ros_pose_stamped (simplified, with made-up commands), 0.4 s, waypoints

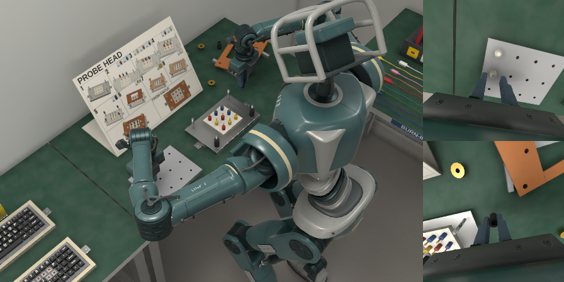R 427 -164 57, 0 1 -100, 0 -100 -1, 17. L 361 360 53, 0 0 -100, 0 -100 0, 28. Base. Camera -385 871 1357, 43 -45 -78, -74 -68 -1
right_pose: {position: {x: 0.4269, y: -0.1643, z: 0.0569}, orientation: {x: -1.000, y: 0.002, z: 0.002, w: 0.004}}
right_gripper: {position: 0.0169}
left_pose: {position: {x: 0.3612, y: 0.3601, z: 0.0531}, orientation: {x: -1.000, y: 0.000, z: 0.002, w: 0.000}}
left_gripper: {position: 0.0282}
base: {forward: 0.0000, left: 0.0000, turn_left: 0.000}

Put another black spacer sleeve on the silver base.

right_pose: {position: {x: 0.4292, y: -0.1078, z: 0.1169}, orientation: {x: -1.000, y: 0.001, z: -0.003, w: 0.003}}
right_gripper: {position: 0.0000}
left_pose: {position: {x: 0.3613, y: 0.3603, z: 0.0530}, orientation: {x: -1.000, y: -0.001, z: 0.000, w: 0.000}}
base: {forward: 0.0003, left: -0.0003, turn_left: 0.000}
